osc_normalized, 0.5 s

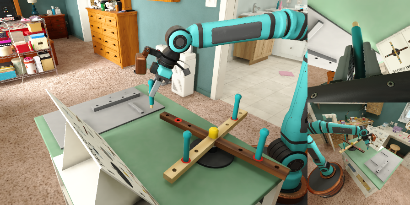R 538 -443 167, 33 -29 -90, 66 75 -1, 17. Camera 1105 103 555, -63 -60 -48, -68 73 -3

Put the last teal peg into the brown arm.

[-0.137, 0.574, -0.055, -0.001, 0.011, 0.106, 1.00]
